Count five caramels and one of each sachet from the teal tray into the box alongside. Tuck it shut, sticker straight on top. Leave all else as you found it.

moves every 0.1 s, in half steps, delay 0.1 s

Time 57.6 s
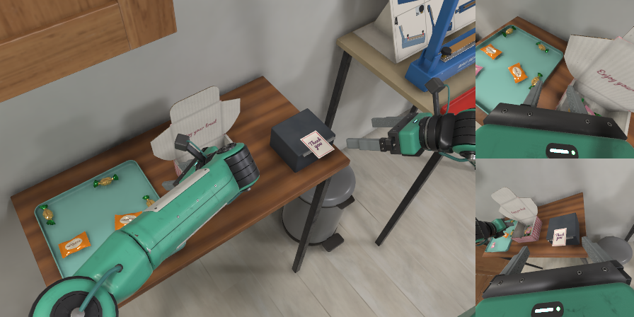C555 R565670390427552544564528571110e668708376 L460692374432567531544503590051e449634281

L461502471501466504503
L461502471501464504500
L464502469503464505500
L464500469503466505500
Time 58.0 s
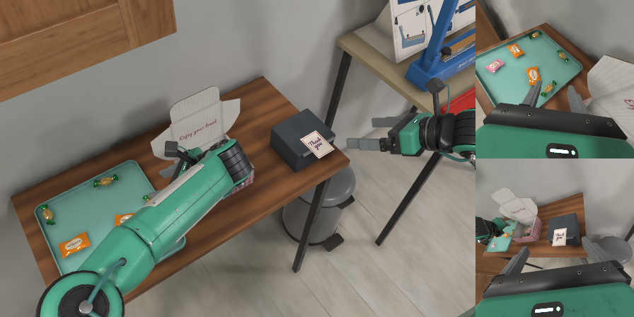C555 R565670390427552544564528571110e668708376 L452693368424564512519503598054e449635283

L462500469503466505503
L462502469503466505500e505506510
L465502472503468505500e510498509
L472500476503472505500e510498509
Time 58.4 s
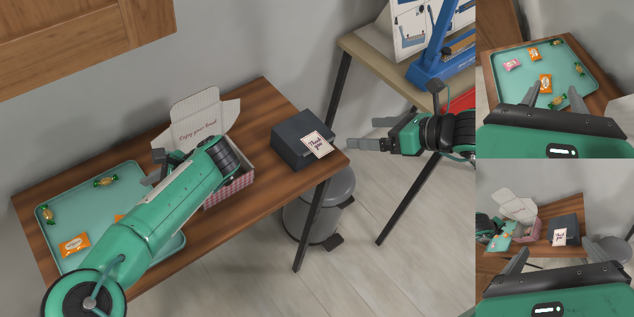C555 R565670390427552544564528571110e668708376 L444694362421562493493502600057e450636284

L481500481501478503500
L489498488
hold
hold
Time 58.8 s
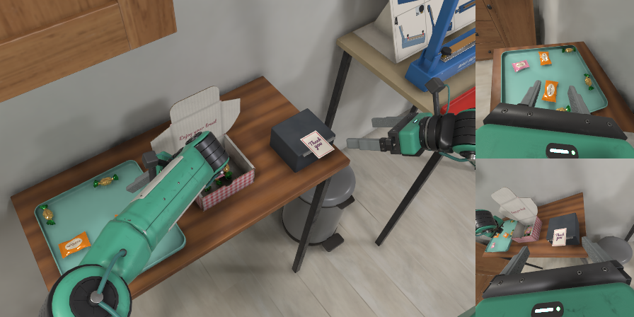C555 R565670390427552544564529571110e668708376 L440694359422560484480501598057e450636284

hold
L493520496
L485540493
L480550490500502500500
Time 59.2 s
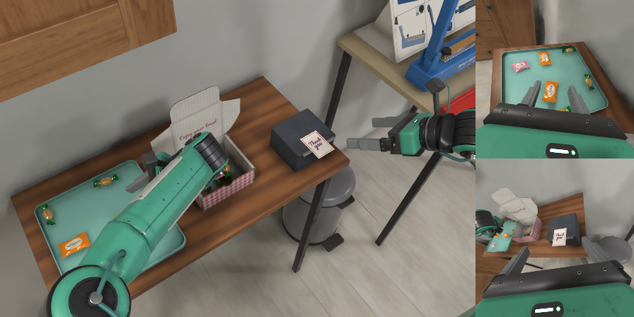C555 R565670390427552544564529571110e668708376 L439697359422560484480501598057e449638284

L482548490
L484544491502502501500
L485538493
L491522495500502500500
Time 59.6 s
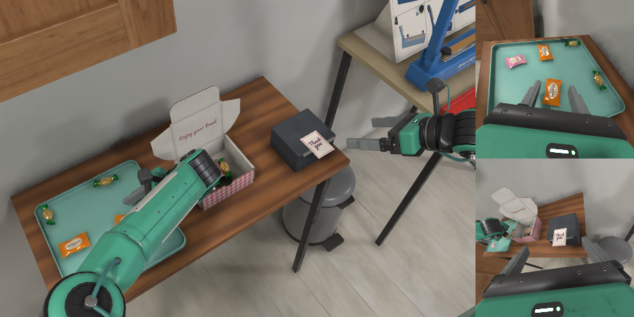C555 R565670390427552544564529571110e668708376 L435708357421560485481500598057e446643284

hold
hold
L499498497500500500463
hold
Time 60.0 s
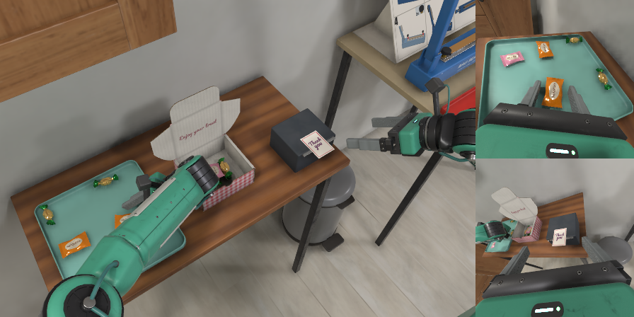C555 R565670390427552544564529571110e668708376 L434709357421560485482500598057e446644284

hold
L501498498
hold
L501498498500500500497
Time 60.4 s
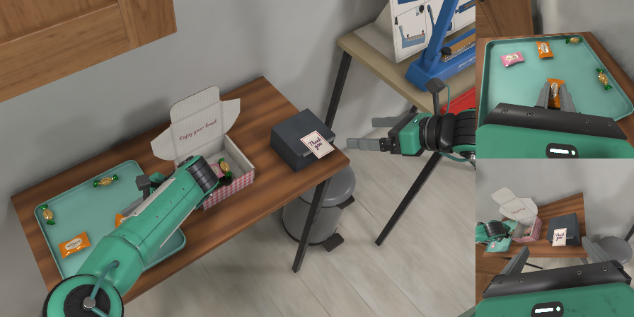C555 R565670390427552544564529571110e668708376 L434709357421560485482501598020e446644284

hold
hold
L499496497
L499480497
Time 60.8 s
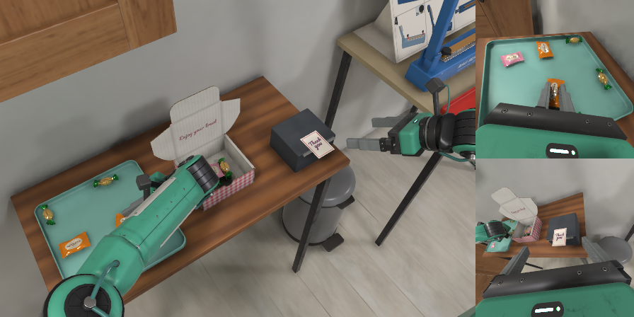C555 R565670390427552544564529571110e668708376 L434709357421560485482501598018e446644284

L503462499
L516450501503500499503
L529448503
L532462504500500500500
